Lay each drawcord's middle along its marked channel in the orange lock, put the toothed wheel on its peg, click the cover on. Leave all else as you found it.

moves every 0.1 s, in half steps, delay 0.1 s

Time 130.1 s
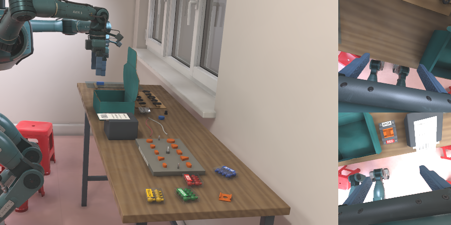C516 R433593707500600500528500404110e375531660 L425613809500600499529499404110e376566866

hold
L492490506500498500500
L482476516500496500500
L460472536500494500500
L434480558500490500500
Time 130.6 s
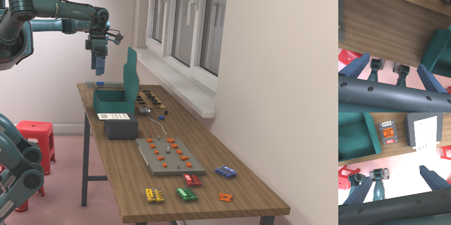C516 R433593707500600500528500404110e375531660 L423610811501600499530499405110e375565868

L414490574500486500500
L406496583500486502500
L402500587500486502500
L401502589500486502500
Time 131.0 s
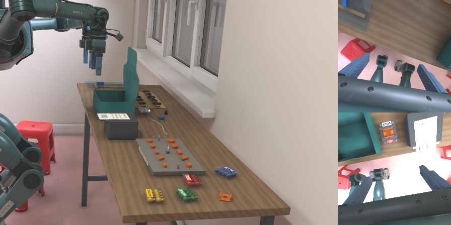C516 R433593707500600500528500404110e375531660 L405608827501600499539499408110e362565884

L401500589500486502500
L400500587500486502500
L400500587502486502500
L400502587502486502500
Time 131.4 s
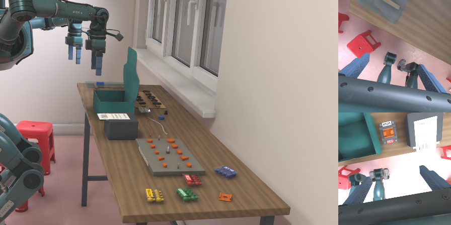C516 R433593707500600500528500404110e375531660 L387608843501600499547499412110e338567900

L406502581500486502500
L416500574500488502500
L434500558500492502500
L454500540500494502500
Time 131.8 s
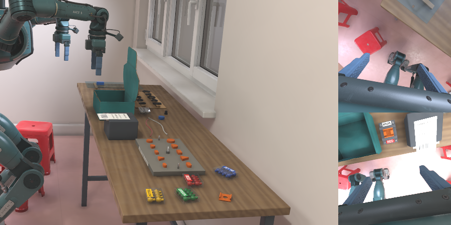C516 R433593707500600500528500404110e375531660 L366608862501600500556500417110e310567906

L476500522
hold
hold
L500500500
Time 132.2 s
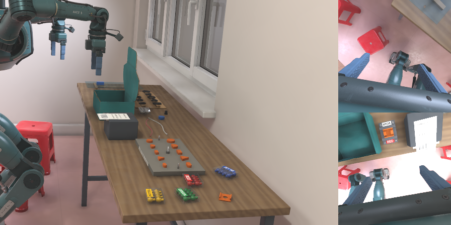C516 R433593707500600500528500404110e375531660 L362608866500600500557500418110e299567906

hold
B500498501
B500495503
B500492504
B500489505
